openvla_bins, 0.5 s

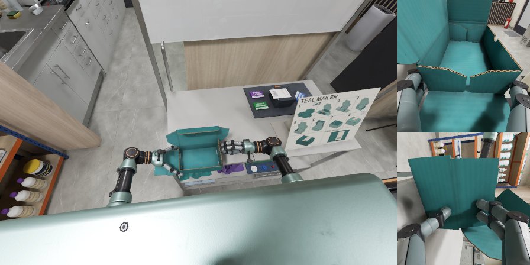R 125 85 726, -99 8 12, -15 -49 -86, 42, tips 0 -30 145, 12 29 146, -12 30 147. L -96 138 755, 92 10 39, 11 87 -49, 126, tips 0 81 142, 12 -67 149, -12 -66 148. Base. Head -7 60. Camera 754, 0 -49 -87

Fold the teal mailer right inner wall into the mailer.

118 123 128 131 160 89 100 128 123 129 128 134 130 128 134 129 128 128 128 128 128 128 234 128 128 128 128 128 128 128 128 128 128 128 128 128 128
